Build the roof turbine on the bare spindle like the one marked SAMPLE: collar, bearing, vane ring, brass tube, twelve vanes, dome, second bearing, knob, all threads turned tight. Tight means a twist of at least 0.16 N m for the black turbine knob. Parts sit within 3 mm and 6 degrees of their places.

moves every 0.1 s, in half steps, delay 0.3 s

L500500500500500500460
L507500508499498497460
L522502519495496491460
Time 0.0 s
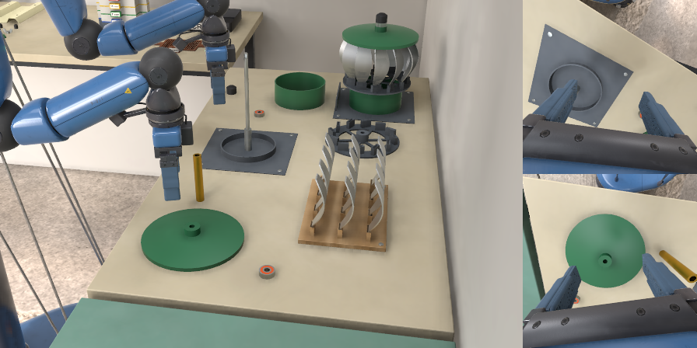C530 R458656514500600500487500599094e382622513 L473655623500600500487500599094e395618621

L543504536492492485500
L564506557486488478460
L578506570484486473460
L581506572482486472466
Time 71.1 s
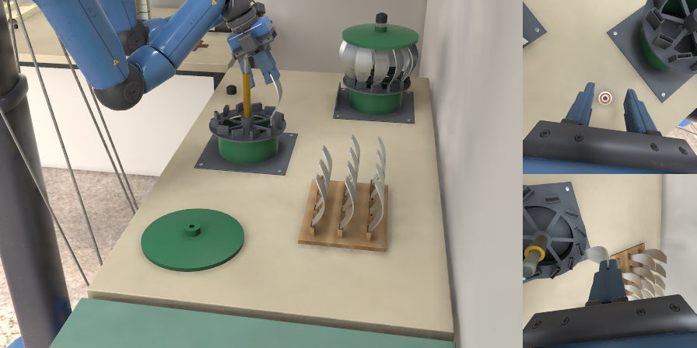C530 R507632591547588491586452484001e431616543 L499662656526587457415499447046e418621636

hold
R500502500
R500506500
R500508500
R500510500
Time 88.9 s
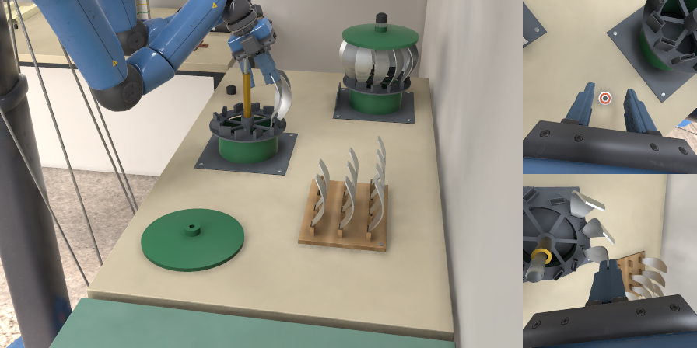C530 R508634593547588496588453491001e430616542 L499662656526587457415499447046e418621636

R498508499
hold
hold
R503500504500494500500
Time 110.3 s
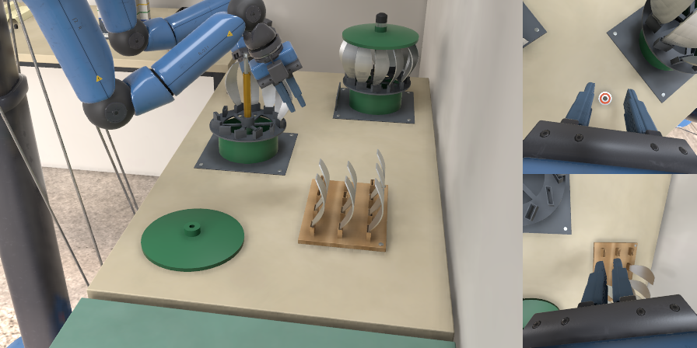C530 R519638565544590507589456510013e429619528 L499662656526587457415499447046e418621636

R524518407498522499500
R518522424498518499500
R512520457
R503518484500504500500
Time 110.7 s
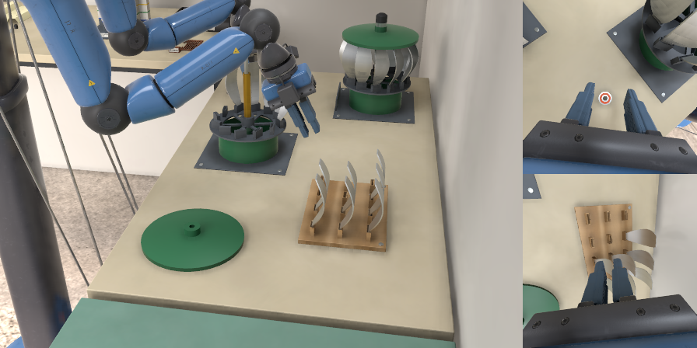C530 R526642538543590497590456491013e429620523 L499662656526587457415499447046e418621636

hold
R499502502
hold
R500500500
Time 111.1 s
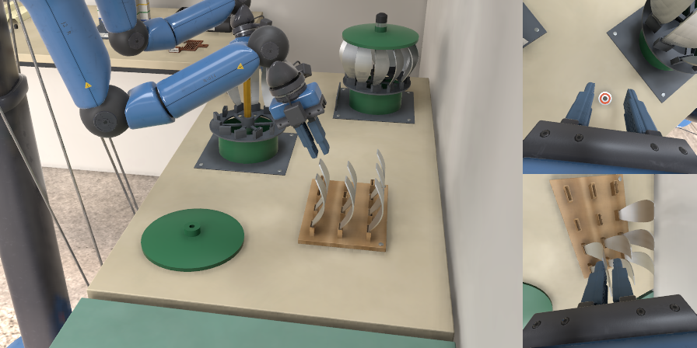C530 R529646528543590493589456484013e429620521 L499662656526587457415499447046e418621636

hold
R498508499
R498516499
R503526499498500499500
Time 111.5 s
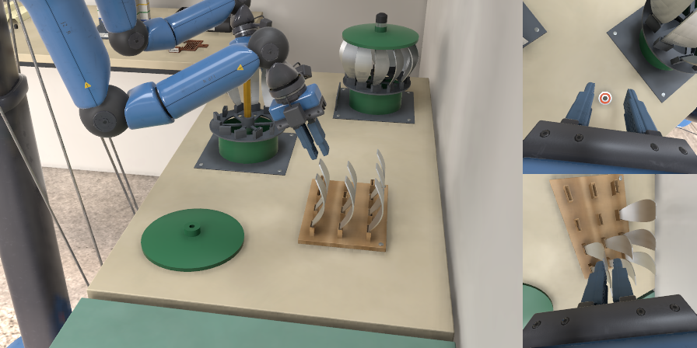C530 R529647528543590493588456484013e429620521 L499662656526587457415499447046e418621636

R507534499
R507528499
R505516498
R504508497
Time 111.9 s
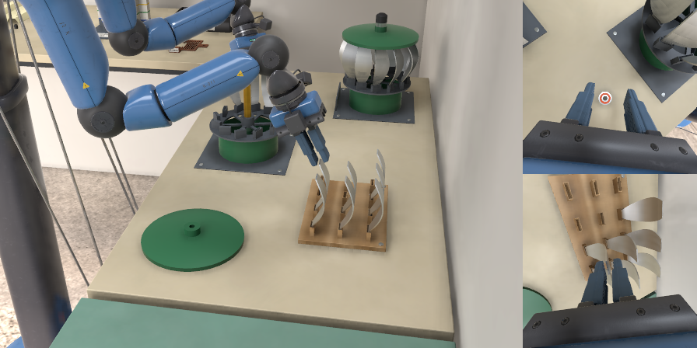C530 R530651528543590492588456484013e428620521 L499662656526587457415499447046e418621636

hold
hold
R499498502501500498487
hold
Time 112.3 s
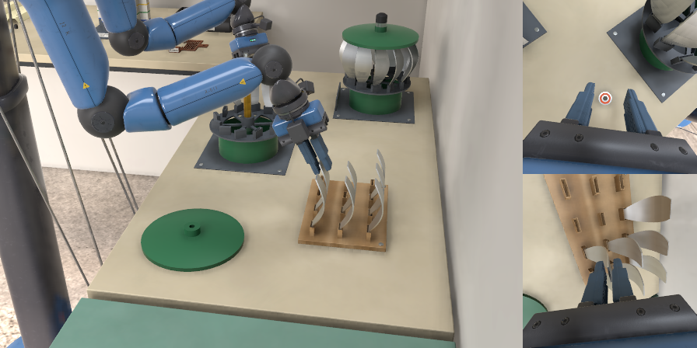C530 R531655527543590492588456484013e428620521 L499662656526587457415499447046e418621636

hold
hold
hold
R500494500
